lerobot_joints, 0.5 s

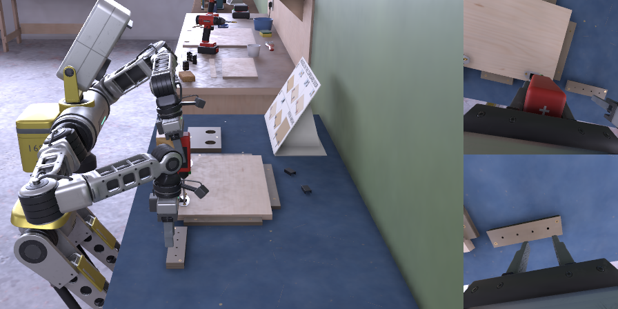R joints 113 90 -103 119 -86 98 -151, 328 -400 911, 0 -1 -100, 0 -100 1, 45. L joints 125 -15 -94 75 114 -87 89, 353 -161 1028, 21 0 -98, 0 -100 0, 42. Torso joints 320. Base. Camera 419 -1593 1647, 5 92 -40, 100 -5 1
{"right_j1.pos": 112.6, "right_j2.pos": 90.0, "right_j3.pos": -103.4, "right_j4.pos": 118.5, "right_j5.pos": -85.8, "right_j6.pos": 98.2, "right_j7.pos": -151.3, "right_grip.pos": 41, "left_j1.pos": 124.8, "left_j2.pos": -15.1, "left_j3.pos": -93.8, "left_j4.pos": 74.7, "left_j5.pos": 113.6, "left_j6.pos": -86.9, "left_j7.pos": 88.5, "left_grip.pos": 38, "t1.pos": 320.3, "forward.pos": 0.0, "left.pos": 0.0, "turn_left.pos": 0.0}

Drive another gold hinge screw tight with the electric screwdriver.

{"right_j1.pos": 112.7, "right_j2.pos": 89.9, "right_j3.pos": -103.3, "right_j4.pos": 118.5, "right_j5.pos": -85.7, "right_j6.pos": 98.3, "right_j7.pos": -151.3, "right_grip.pos": 41, "left_j1.pos": 127.6, "left_j2.pos": -15.7, "left_j3.pos": -93.2, "left_j4.pos": 71.9, "left_j5.pos": 116.0, "left_j6.pos": -89.0, "left_j7.pos": 88.6, "left_grip.pos": 29, "t1.pos": 319.8, "forward.pos": 0.0, "left.pos": 0.0, "turn_left.pos": 0.0}
